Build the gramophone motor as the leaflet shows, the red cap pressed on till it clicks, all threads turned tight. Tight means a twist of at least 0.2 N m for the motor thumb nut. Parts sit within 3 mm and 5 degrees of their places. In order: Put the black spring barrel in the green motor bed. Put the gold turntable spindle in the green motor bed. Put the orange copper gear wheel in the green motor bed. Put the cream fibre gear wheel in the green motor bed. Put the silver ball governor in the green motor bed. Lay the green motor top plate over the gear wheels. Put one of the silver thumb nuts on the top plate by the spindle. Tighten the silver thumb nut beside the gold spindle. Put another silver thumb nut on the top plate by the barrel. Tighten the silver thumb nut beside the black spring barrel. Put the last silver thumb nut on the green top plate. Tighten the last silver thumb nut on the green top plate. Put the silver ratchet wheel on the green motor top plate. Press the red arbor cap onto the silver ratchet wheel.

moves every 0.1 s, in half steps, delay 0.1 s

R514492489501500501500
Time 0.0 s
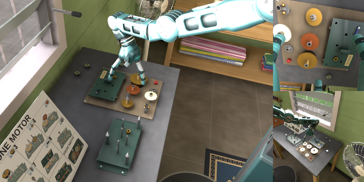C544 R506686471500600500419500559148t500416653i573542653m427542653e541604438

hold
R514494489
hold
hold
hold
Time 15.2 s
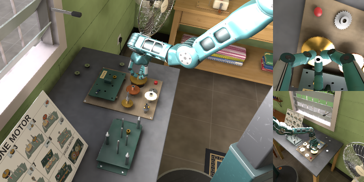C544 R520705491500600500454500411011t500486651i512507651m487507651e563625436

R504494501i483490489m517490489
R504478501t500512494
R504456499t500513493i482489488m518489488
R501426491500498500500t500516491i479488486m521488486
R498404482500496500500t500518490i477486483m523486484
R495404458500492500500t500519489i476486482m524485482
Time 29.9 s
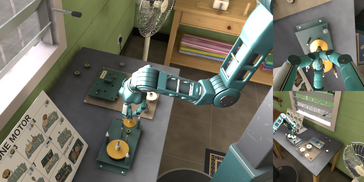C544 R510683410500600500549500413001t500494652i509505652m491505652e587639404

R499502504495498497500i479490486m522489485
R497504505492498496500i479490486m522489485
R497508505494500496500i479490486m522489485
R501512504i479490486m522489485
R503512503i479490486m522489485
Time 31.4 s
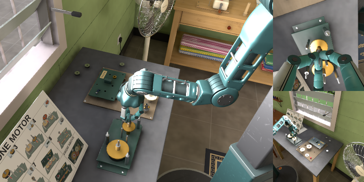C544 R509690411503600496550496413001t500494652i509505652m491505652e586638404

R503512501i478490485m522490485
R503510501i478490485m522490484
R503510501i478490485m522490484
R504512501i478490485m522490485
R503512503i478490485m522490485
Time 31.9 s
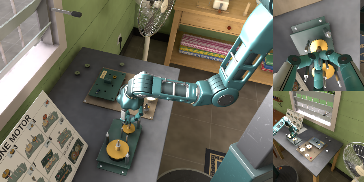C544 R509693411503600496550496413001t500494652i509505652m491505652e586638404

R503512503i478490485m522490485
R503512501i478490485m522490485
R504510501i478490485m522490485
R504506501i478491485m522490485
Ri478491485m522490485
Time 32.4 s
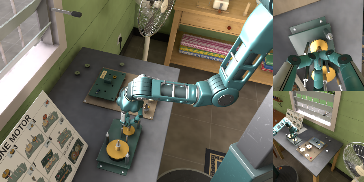C544 R509696411503600496550496413001t500494652i509505652m491505652e586638404

Rt500513492i478491485m522490485
Ri478491485m522490485
R503504501t500510494i483493489m517492489
R503502501t500503498i494497497m506497497
R504500501t500499500i501500500m499500500
Rt500499500
Rt500499500i501501500m499501500
Rt500498500i501501500m499501500
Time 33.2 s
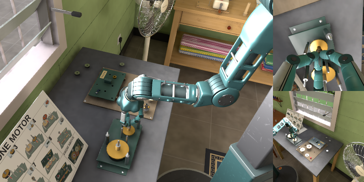C544 R509696411503600496550496413006t500492652i511506652m489506652e587638404

Rt500492500i505503500m495503500
Rt500491500i506503500m494503500
Ri504502500m496502500
R503498501i501500500m499500500
R503480503
R502456506t500496500i503502500m498501500
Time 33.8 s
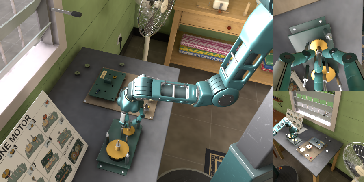C544 R509696411503600496550496413019t500483652i516509652m484509652e587638404

R503432516t500496500m497502500
R505420530501500502500
R508434550
R508462571
R508494590502498499500
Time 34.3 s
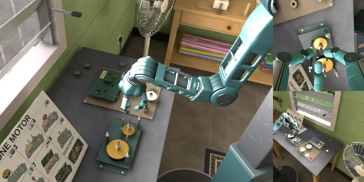C544 R510679417501600497550496413026t500479652i519511652m481511652e586638405

R509520602
R511536608503496501500
R511542608503496503500
R511544606503494501500
R510544604503492501500
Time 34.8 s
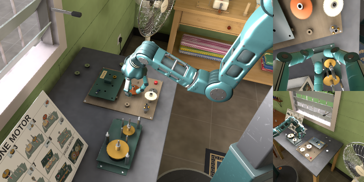C544 R511683443501600498552498414026t500479652i519511652m481511652e585638410

R510544598503492503500
R510544589503492503500
R508538565503494501500
R506530538503496501500
R504518518
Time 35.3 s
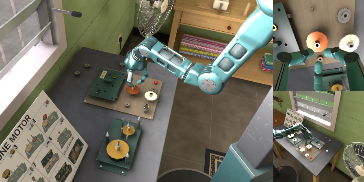C544 R513694467500600499557499418026t500479652i519511652m481511652e581637417

hold
hold
hold
R504512501
R506524500
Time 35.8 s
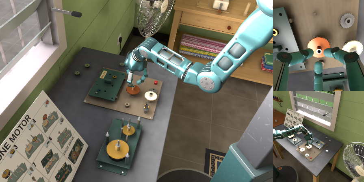C544 R513697469500600500558500419026t500479652i519511652m481511652e581636418

R506530500
R504530501t500502500i498499500m502499500
R503526501t500507500i493496500m507496500
R504520501i495497500m505497500
R504510501t500505498i493496497m507496497
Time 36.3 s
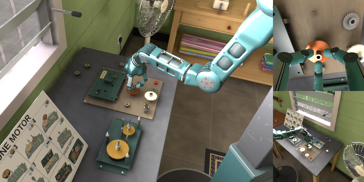C544 R513703469500600500558500419022t500481652i517510652m483510652e581636418

Rt500501500i499499500m501499500
Rt500503501i497498501m503498501
Rt500503499i496498498m504498498
Rt500510495i487492492m514492492
Rt500516490i479488485m521488485
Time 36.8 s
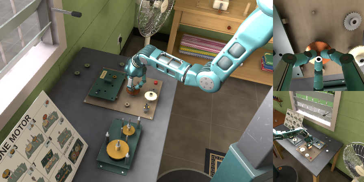C544 R513705469500600500558500419012t500486653i512507653m488507653e581636418

Rm521488485
R503500501i480488486
R503496501m519489487
R503478501
R504456501
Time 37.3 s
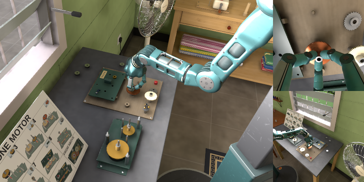C544 R513704469500600500558500419008t500488651i511507651m490506651e581636418

R505430496
R503410489500498500500
R502404472499496498500
R500408454499496498500
R498430429499492498500
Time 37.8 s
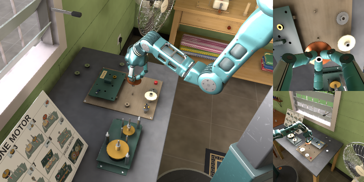C544 R513685466500600501559501419008t500488651i511507651m490506651e582637416

R498454408498490501500
R496476396498488501500
R495492392497484499500
R497500392497482499500
R497502392498482501500
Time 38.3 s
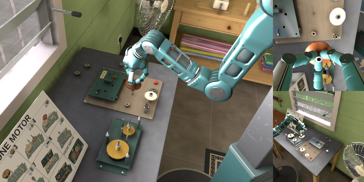C544 R511674439500600501568500427008t500488651i511507651m490506651e588639408

R495500392498480501500
R495500392497480499500
R495504392498478501500
R496510394498478501500
R497526404498482501500
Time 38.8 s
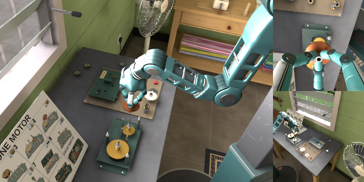C544 R509674413500600501580501440008t500488651i511507651m490506651e590639405

R498540423500486500500
R500544454497490499500
R500538481
R503524495498498501500
hold
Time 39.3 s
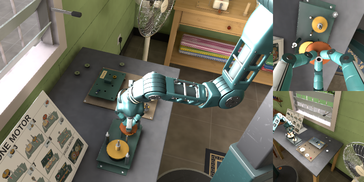C544 R508683395500600500586500449008t500488651i511507651m490506651e590639403

hold
hold
hold
R499504503501500497500i479488485m519490487
R499506503m519490487
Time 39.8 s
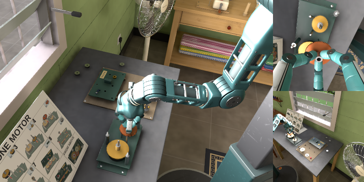C544 R508684395501600501586499450008t500488651i511507651m490506651e590639403

R501508502501500497500m519490487
R503512501m519490487
R503512501m519490487
R504512501m519491487
R504512501m519491487
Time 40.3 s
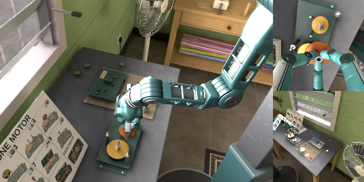C544 R508687395502600501586499450008t500488651i511506651m489506651e590639403

R503512501m519491487
R503512501m519491487
R504512501m519491487
R504512501m519491487
R503510501m519491488
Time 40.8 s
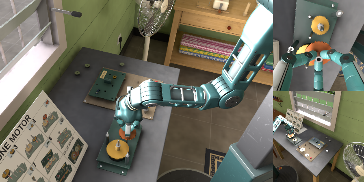C544 R508690395502600501586499450008t500488651i511507651m490506651e590639403

R503510503m519491488
R503512503m519491488
R504512501m519491488
R503512501m519491488
R503512501m519491488
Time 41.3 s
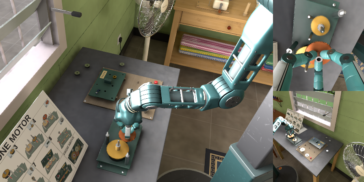C544 R508693395502600501586499450008t500488651i511507651m490506651e590639403

R503512501m519491488
R503510501m519491488
R504510501m519491488
R504512501m519491488
R503512501m519491488
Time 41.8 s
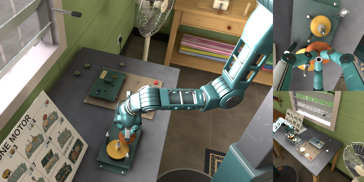C544 R508696395502600501586499450008t500488651i511507651m490506651e590639403

R503512501t501514492m519491488
R503512501t501514492i479487485m519491488
R503512501t501514492i479487485m519491488
R503510501t501514492i479487485m519491488
R503510501t501514492i479487485m520491488
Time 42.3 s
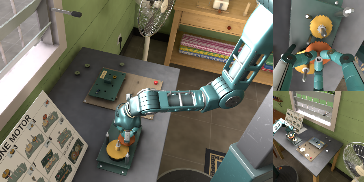C544 R508699395502600501586499450008t500488651i511506651m489506651e590639403

R503512501t501514492i479487485m520491488
R503512501t501514492i479487485m520491488
R503508501t501514492i479487485m520491487
Rt501514492i479487485m520491487
Rt501514492i479487485m520491487
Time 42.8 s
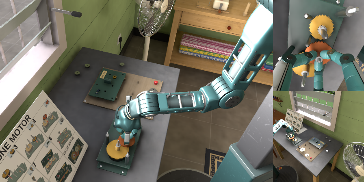C544 R508702395502600501586499450008t500488651i511506651m489506651e590639403

Rt501514492i479487485m520492487
Rt501514492i479487485m520492487
Rt500507496i489493493m510496494
Rt500499500i499500500m500500501
R503500501i501500500m499500500
Rt500499500i501501500m499501500
Rt500498499i501501499m499501499
Rt500498500i502501500m498501500
Rt500498500i502501500m498501500
R505490503
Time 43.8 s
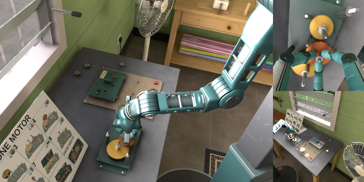C544 R508701395502600501586499450014t500485650i514508651m487508651e590639403

R505470503t500498500m498501500
R507446508500502500500t500496501i503502501m496502501
R510424518500504500500t500495502
R517422534500506500500i503502501m497502501
R523438553500508500500
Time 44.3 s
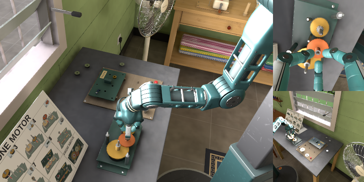C544 R509690397502600501586499448023t500480652i517510652m483510652e591639403

R531464572500512500500t500499500
R539492588500518500500
R542514598500520500500
R542524600500522500500
R542526600500522500500
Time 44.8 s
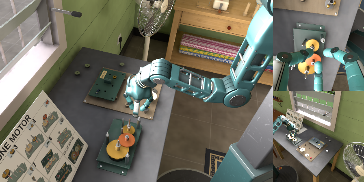C544 R517682417501600500578499438026t500478652i519511652m482511652e598639405

R542528600501522502500
R542530600503522501500
R542530600503522501500
R541530596502522499500
R537530591502520499500
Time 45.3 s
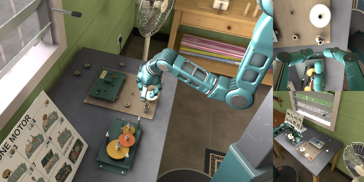C544 R527689443500600499564499423026t500478652i519511652m482511652e602639403

R530530574503514501500
R522530550501508502500
R513522527502504499500
R506510511
hold
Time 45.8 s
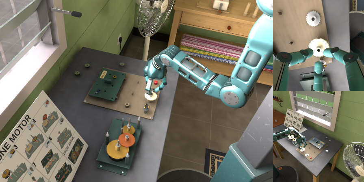C544 R534696459500600500554500416026t500478652i519511652m482511652e599639405

hold
hold
R505516503
R505530503t500503500i498499500m502499500
R504534501498500501500t500508500i493496500m507496500
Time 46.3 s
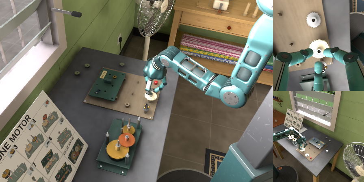C544 R534698459500600501554500416026t500478652i519511652m482511652e599639405

R503530501t500505500i497498500m503498500
R505518503t500505498i493496497m507496497
R505506503t500502500i498499500m502499500
Rt500504501i496498501m503498501
Rt500501500i499499500m501500500
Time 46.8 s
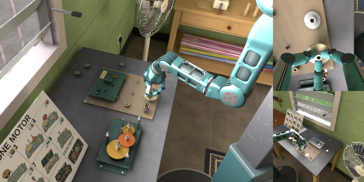C544 R534703459500600500554500416013t500485652i513507652m487507651e599639405

Rt500505496i491495494m509495494
Rt500511493i485491489m515491489
Rt500513493i483490489m517491489
Rt500512494i484491490m515491490
R505498503t500511494
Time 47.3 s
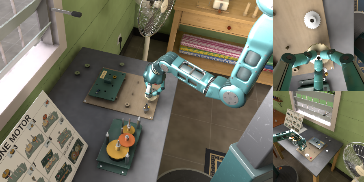C544 R534703459500600500554500416009t500487651i511506651m489506651e599639405

R504480501
R503458501
R499430496
R496410487500502500500
R485410465500506500500
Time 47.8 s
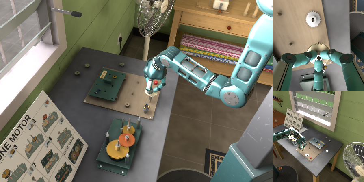C544 R534694459500600500554500416009t500487651i511506651m489506651e599639404

R472420446499508498500
R460440429497510499500
R454462416498512501500
R449476407498514501500
R449482405497514499500
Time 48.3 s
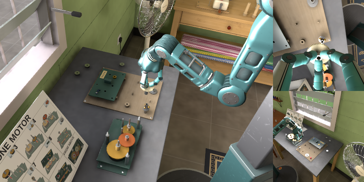C544 R523675440500600501546501411009t500488651i511506651m489506651e594639406

R449484405497514499500
R449486405498514501500
R449494405498516501500
R450506409498518501500
R460528427500514500500
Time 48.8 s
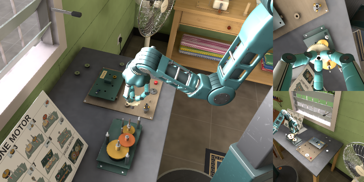C544 R510671417500600500534500406009t500488651i511506651m489506651e582638404

R472548446499510498500
R486550471497506499500
R496542489496504501500
R502524499
R505508503
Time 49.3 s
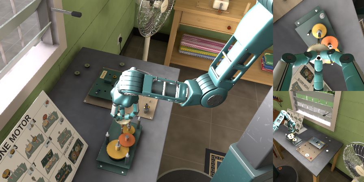C544 R503681404500600500525500403009t500488651i511506651m489506651e575636401

hold
hold
hold
R503502501502500499500
R503504501503500497500
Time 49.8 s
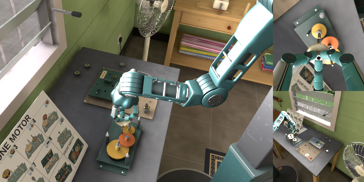C544 R503682404500600499525499403009t500488651i511506651m489506651e576636401

R503508501
R503512501
R503512501
R504512501
R504512501
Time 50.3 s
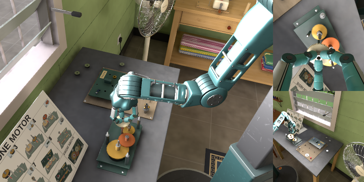C544 R503684404502600501525501403009t500488651i511506651m489506651e575636400

R504512501
R503512501
R503512501
R503512501
R504512501
